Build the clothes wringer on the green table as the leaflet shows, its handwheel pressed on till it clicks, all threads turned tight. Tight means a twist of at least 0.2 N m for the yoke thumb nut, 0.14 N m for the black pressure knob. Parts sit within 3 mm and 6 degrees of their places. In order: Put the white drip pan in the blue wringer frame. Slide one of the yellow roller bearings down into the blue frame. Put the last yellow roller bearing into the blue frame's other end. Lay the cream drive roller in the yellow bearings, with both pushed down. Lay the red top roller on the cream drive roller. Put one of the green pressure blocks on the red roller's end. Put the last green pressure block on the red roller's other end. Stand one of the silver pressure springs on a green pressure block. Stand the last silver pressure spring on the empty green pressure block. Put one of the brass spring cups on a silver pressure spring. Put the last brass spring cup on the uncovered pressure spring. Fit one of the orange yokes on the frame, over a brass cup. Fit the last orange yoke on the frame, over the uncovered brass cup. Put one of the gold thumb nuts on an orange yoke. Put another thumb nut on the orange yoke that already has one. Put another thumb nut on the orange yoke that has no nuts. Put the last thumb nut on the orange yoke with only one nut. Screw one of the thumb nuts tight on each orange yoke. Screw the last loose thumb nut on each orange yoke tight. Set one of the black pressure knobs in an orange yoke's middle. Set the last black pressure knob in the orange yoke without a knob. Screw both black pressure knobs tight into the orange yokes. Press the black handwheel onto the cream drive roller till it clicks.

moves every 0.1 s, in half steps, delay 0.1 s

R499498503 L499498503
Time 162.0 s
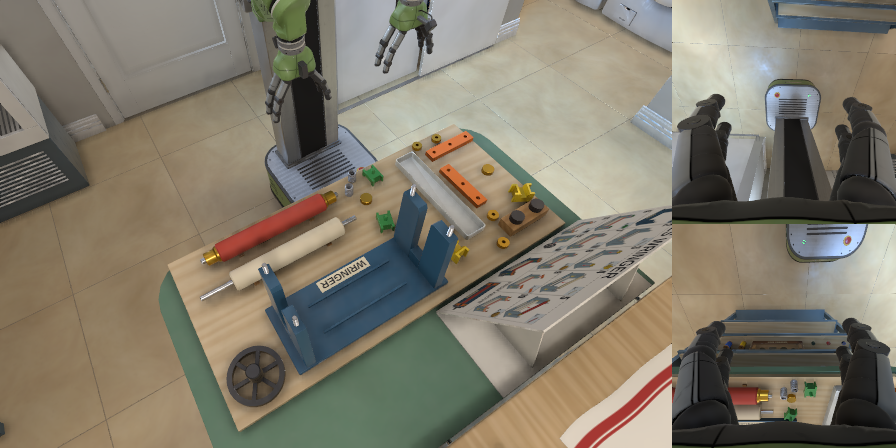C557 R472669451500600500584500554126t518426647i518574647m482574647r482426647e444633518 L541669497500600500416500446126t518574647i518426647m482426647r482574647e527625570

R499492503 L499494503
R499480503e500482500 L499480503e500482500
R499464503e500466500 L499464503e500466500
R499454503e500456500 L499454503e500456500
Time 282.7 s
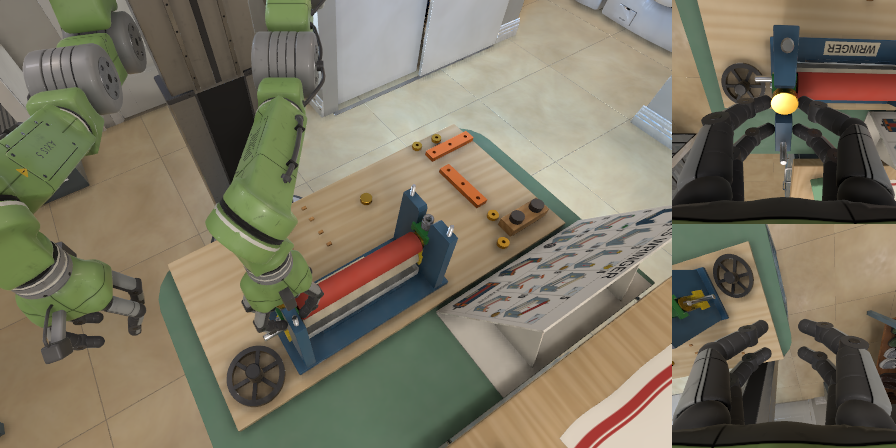C557 R418635298500600500406500466033t518475647i518524646m482524647r482476646e404591372 L476652309502600500585498552027t519522646i518479646m482482646r482518646e478596386

Lt500501500i500499500m500499500r500501500
Lt500502500i500498500m500498500r500502500
Lt500503500i500498499m500497500r500503500
Lt500503500i500497500m500496500r500504500
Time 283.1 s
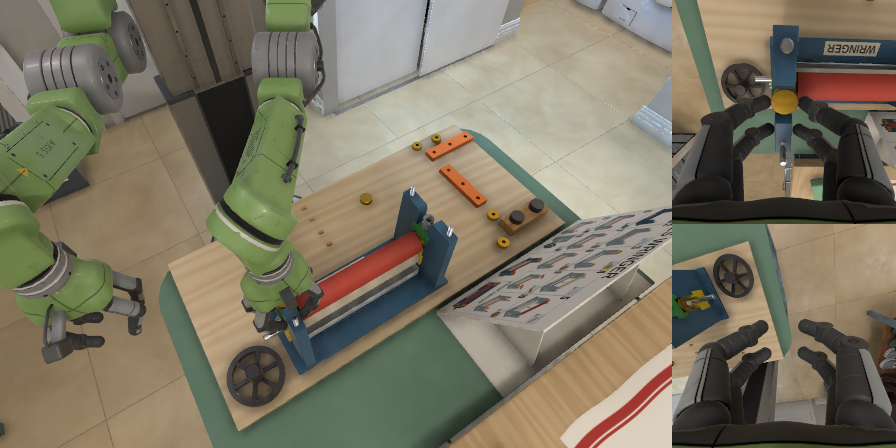C557 R418635298500600500406500466033t518475647i518524646m482524647r482476646e404591372 L476652309502600500585498552030t519524646i518477646m482480646r482520646e478596386

Lt500505500i500495500m500492500r500508500
Li500495500
L501496506m500494500r500506500
L501496508i500498500
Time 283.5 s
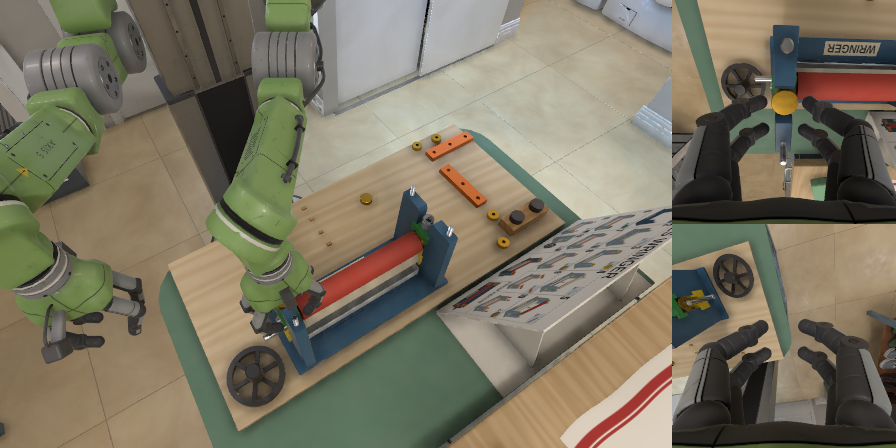C557 R418635298500600500406500466033t518475647i518524646m482524647r482476646e404591372 L476652309502600500585498552040t519528646i518472646m482473646r482527646e478597386

Lt500501500
L502498506
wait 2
L500488504
L503474507t500501500i500498500m500499500r500501500
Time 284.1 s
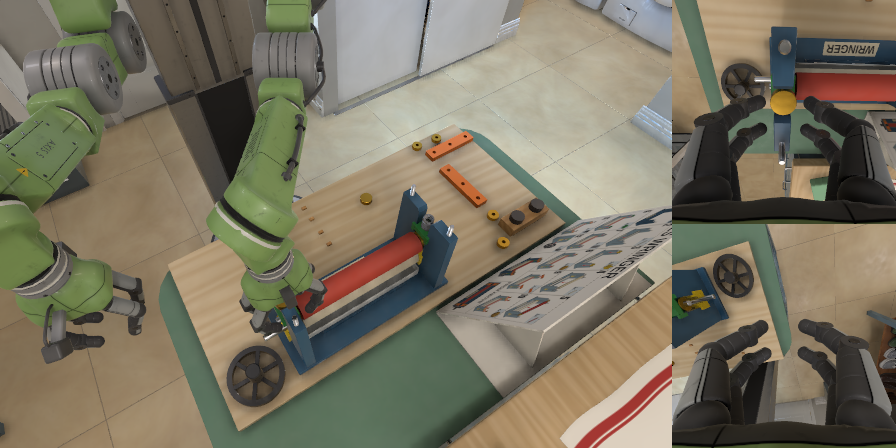C557 R418635298500600500406500466033t518475647i518524646m482524647r482476646e404591372 L476652310502600500585498552041t519529646i518472646m482471646r482529646e478597387

L511456521
L522448541
L537466567
L549494588
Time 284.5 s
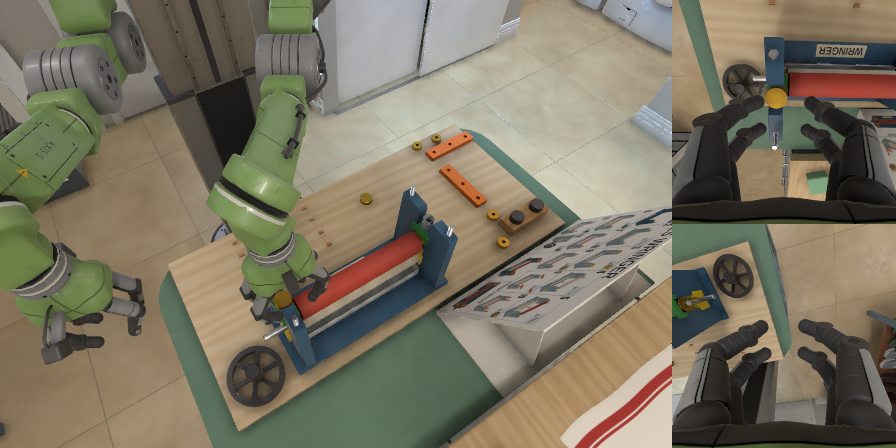C557 R418635298500600500406500466033t518475647i518524646m482524647r482476646e404591372 L479643314502600500585498552044t519530646i518470646m482471646r482529646e480602392

L554518599503500501500
L553530597
L548542597503500501500
L545546594
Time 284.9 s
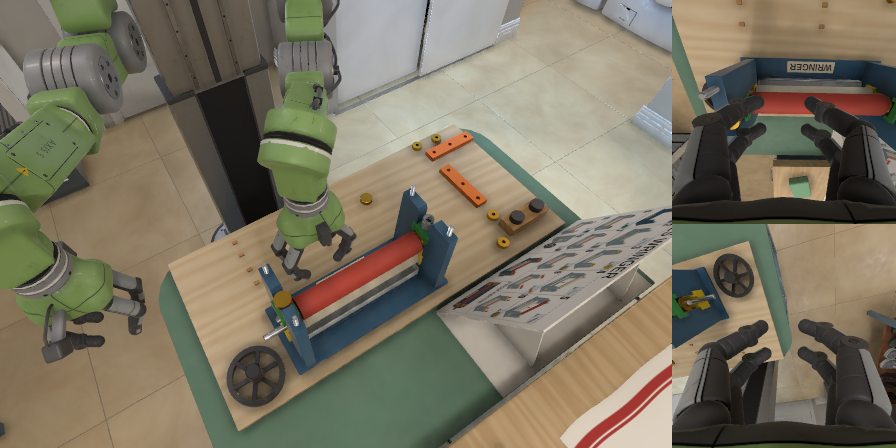C557 R419635298500600500406500466033t518475647i518524646m482524647r482476646e404591372 L490647334501600499585499552044t519530646i518470646m482471646r482530646e485614408

L544550592
L544552592
L542554593503500501500
L541556591
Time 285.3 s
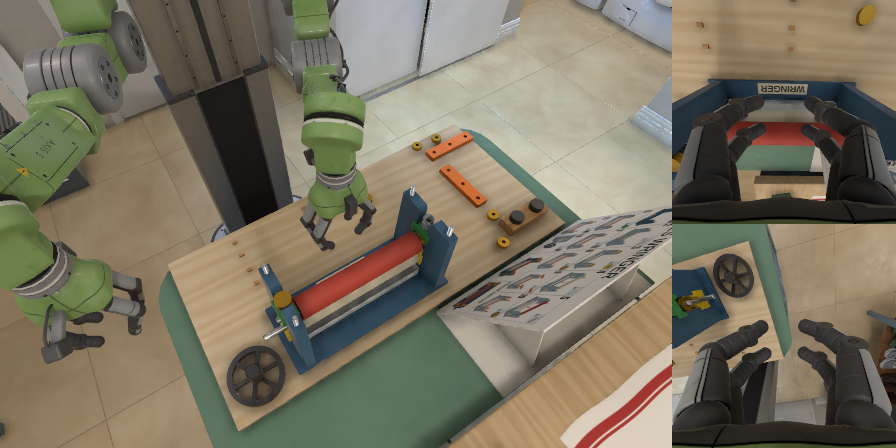C557 R418635298500600500406500466033t518475647i518524646m482524647r482476646e404591372 L499658353501600500585499552044t519530646i518470646m482471646r482530646e487625426

L539556590
L537558591
L534558590500500500500
L534558588
